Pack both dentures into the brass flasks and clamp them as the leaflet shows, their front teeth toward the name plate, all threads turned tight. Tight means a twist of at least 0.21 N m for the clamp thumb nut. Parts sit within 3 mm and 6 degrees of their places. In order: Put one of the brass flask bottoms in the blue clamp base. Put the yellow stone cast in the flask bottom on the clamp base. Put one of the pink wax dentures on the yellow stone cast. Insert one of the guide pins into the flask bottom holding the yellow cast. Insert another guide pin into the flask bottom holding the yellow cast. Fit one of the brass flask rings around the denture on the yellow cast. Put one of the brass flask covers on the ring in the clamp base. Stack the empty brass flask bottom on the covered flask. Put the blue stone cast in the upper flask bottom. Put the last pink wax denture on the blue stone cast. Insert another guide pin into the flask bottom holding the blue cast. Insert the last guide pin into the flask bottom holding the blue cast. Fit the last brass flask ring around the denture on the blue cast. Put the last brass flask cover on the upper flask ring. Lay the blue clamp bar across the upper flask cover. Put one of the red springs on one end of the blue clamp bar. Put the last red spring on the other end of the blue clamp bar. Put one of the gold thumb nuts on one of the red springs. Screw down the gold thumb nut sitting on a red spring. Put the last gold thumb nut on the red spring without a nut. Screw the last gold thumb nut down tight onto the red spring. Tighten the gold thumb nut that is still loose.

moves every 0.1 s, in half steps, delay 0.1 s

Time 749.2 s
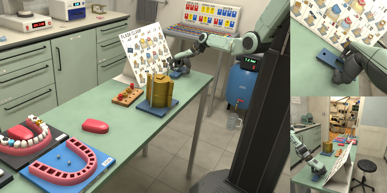C528 R561657619497600498416498554026t522525629i522586631m508554576r486552568e627579532

hold
hold
R500480497
R500462494
R495440486
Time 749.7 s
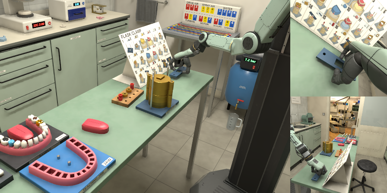C528 R561655618497600498416498554026t522525629i522586631m508554576r486552568e627579532

R490426474
R485416460
R480416445
R475422433
R472432426499500499500
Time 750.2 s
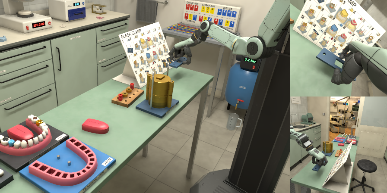C528 R558636610497600499416498554026t522525629i522586631m508554576r486552568e630582523

R469440420
R466444417497500500500
R468446416
R467448415
R468450413
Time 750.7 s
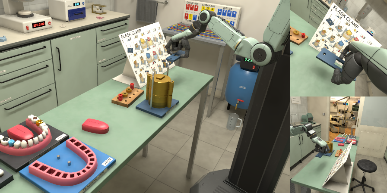C528 R549620588497600499416499554026t522525629i522586631m508554576r486552568e632585512

R468450413
R467454412497500500500
R465458413
R465464410
R465470407
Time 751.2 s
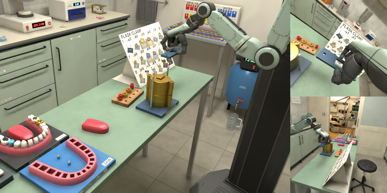C528 R540607564498600498416499554026t522525629i522586631m508554576r486552568e633585506

R466478405
R463484404497500500500
R463492404
R464498406
R467502409
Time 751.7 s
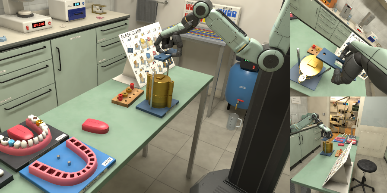C528 R530603538498600498416500555026t522525629i522586631m508554576r486552568e632585502

R470504422
R482512449
R491518475
R499510493499500499500
hold
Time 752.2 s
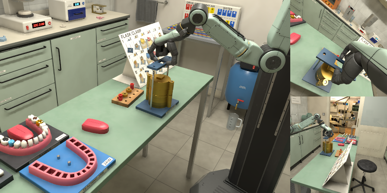C528 R524606520498600497416500555026t522525629i522586631m508554576r486552568e630585500

hold
R501496501499500501500
hold
hold
hold
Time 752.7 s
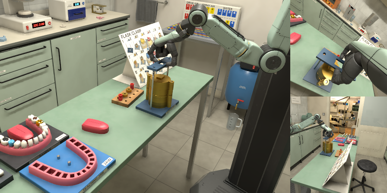C528 R524607520498600496416501555026t522525629i522586631m508554576r486552568e630585500

hold
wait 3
R500500500
R500504500499498499500
R500504500
R500502500
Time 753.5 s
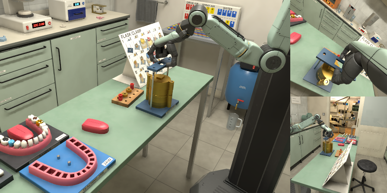C528 R524607520499600496416501554026t522525629i522586631m508554576r486552568e630585500

R500502500
R501502499
R501500499
R501500499
R500504500
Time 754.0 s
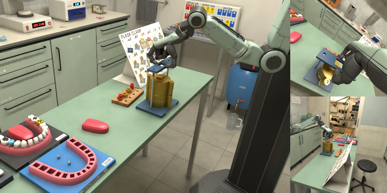C528 R524609520499600496416501554026t522525629i522586631m508554576r486552568e631585500

R500506500
R501506501
R503506500
R501508499
R500508500
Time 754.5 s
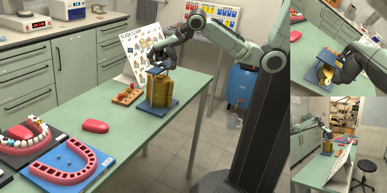C528 R524611520499600496416502554026t522525629i522586631m508554576r486552568e632586500

R500506500
R500506500
R500506500
R500508500
R503508500
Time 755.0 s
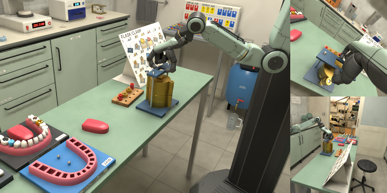C528 R524614520499600496416502554026t522525629i522586631m508554576r486552568e633586499

R503506500
R500506500t501519493
R500508500
R501508499
R501508499
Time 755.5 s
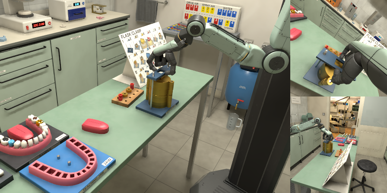C528 R524617520499600496416501554026t522525629i522586631m508554576r486552568e634586499

R500506500
R501506501
R501506501
R501508499
R501508499
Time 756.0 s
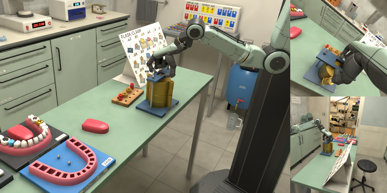C528 R524620520499600496416502554026t522525629i522586631m508554576r486552568e635586499

R500508500
R500506500
R500502500
R501500499
hold
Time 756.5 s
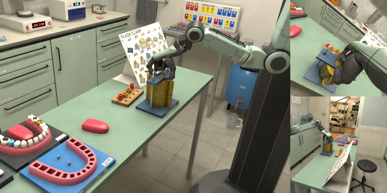C528 R524623520499600496416501554026t522525629i522586631m508554576r486552568e635586499

hold
hold
R500500500t500510497i501491497
Rt501500500i500499500
Rt500499500i500501500
hold
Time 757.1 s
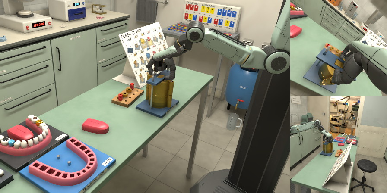C528 R524623520499600496416501554027t522525630i522587631m508554576r486552568e635586499

Rt500499499i500501500
R500498500t500499500
R500482500t498496503i499504503m500500501r500500501
R500468500i499505503m500499506r500498505
R500462500t499498502i499503502m500498509r500497508
R503468500t501500500m500498509r500497508
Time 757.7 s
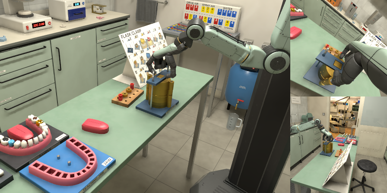C528 R524619520499600496416501554034t520520632i521592633m508554578r487551569e634586499

R500480500i500499500m500500507r500499506
R500494500r500500504
Rr500500502
Rm500500501
hold
Rt500498504i500504505m499500505
Rt502489512i502514513m499502524
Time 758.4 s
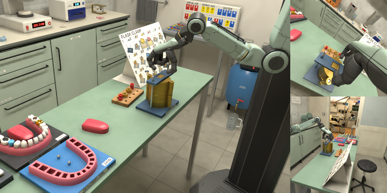C528 R524615520499600496416501554033t521520632i521592634m508553589r487549579e633586499

Rt501478516i504525515m498526549
Rt497472510i508522509m500564551
Rt498481503i507515501m501561531
Rt498492499i505507499m502543508
Rt499496499m501518500
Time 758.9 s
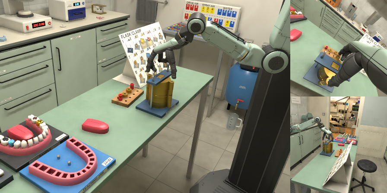C528 R524615520499600496416501554105t520491648i528621650m507607650r487549579e633586499

hold
hold
hold
R488494511500498500500t500502501i500495501m500498500
R476488524501494501500t500505501i500491501m500494500
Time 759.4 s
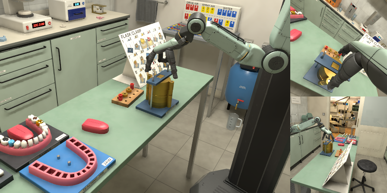C528 R524615520499600496416501554115t519487647i530625649m508625650r487549579e633586499

R459484542501488501500t500509501i500490500m500491500
R447488558504484502500t500511501i500490500m500490500
R437496567505482503500t501510501i500491500m500490500
R438508566504482502500i500490500m501489500
R449514554503484503500t500503498i500490500m501489500
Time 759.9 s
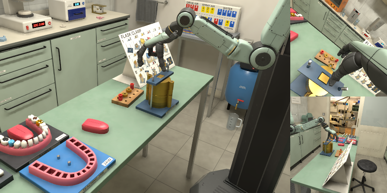C528 R512612533498600498410499543093t519499650i530610650m508612650r487548579e621583504

R461518543503488503500t500503498i501489500m500489500
R467526538503490503500t500506499i501489500m500490500
R464536538504490504500t500509500i500489500m500490500
R461554540504488504500t500510500i500490500m500489500
R462572539503488503500t500511500i500490500m500489500
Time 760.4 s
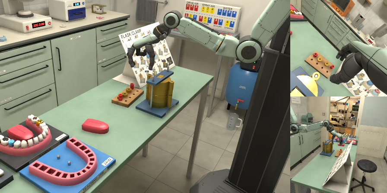C528 R500618545497600500405497532066t520508649i531592650m508595650r487548579e610580511

R470580532503492503500t500511500i500495500m500489500
R480578523503494503500t500511500i500495500m500495500
R489562512t500511500i500496500m500496500
R494540505t500511500
R499520501t500505499i499496499m500495499
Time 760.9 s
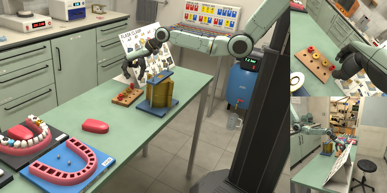C528 R492638554496600501403496524037t520525649i531581650m508582650r487548579e604577516

Rt500499500i500499500m500499500
Rt500501500
Rt500506499i500498499m500498499
Rt501515497i499493498m499493498r500500497
Rt500501500i500501500m500501500r500500501
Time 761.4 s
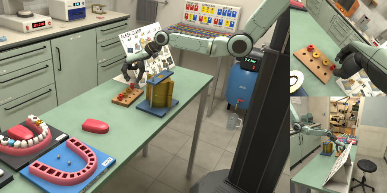C528 R492640554495600502403495524028t520532648i531578650m508579649r487548579e604576516

Rr500500501
hold
hold
R501518499499498501500
R501534499
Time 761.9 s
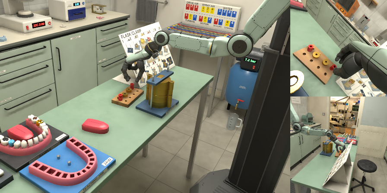C528 R492640554495600502403495524027t520533648i531579650m508580649r487548579e604576516

R501536501
R499528501
R500516500
hold
hold
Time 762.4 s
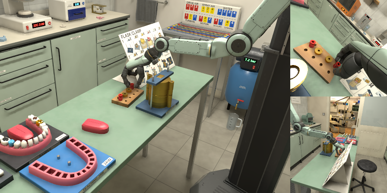C528 R492648554495600501403495523027t520533648i531579650m508580649r487548579e603576516

hold
hold
Rt500503500i500498500m500498500
Rt500504500i500496500m500496500
hold
Rt500503500i500496500m500496500
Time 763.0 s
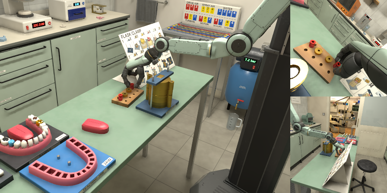C528 R492648554494600501403494523023t520535648i531577650m508578649r487548579e603576516

Rt500503500i500496500m500496500
Ri500496500m500496500
Rt499503500i500496500m500496500
Rt499503500i500496500m500496500
Rt500498500i500495500m500501500
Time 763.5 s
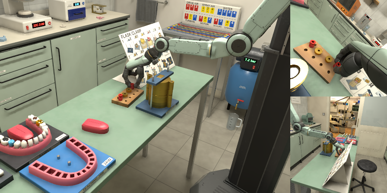C528 R492648554494600501403494523013t520539648i531571650m508572650r487548579e603576516

Rt500502499i500500499m500499499
Rt501508498i499499499m500497499r500500498
Rt501510498i499499499m500496499r500500496
Ri499497499
Ri499496499m499496498r500500497
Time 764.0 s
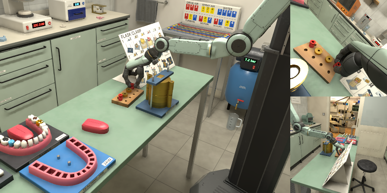C528 R492648554494600501403494523011t520541648i531570650m508571650r487549577e603576516

Rr500500497
Rr500500497
Rr500501497
R500490500r500501497
R500474500
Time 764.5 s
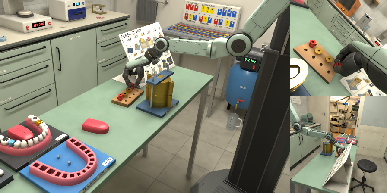C528 R492648554494600501403494523010t520541648i530570650m508571649r487549573e603576516

R501450499t500507498r500501497
R506424497499502499500
R513408494499504499500
R525400489500506500500t500509497i500495498m500495498r500501499
R539404481500508500500t500510497
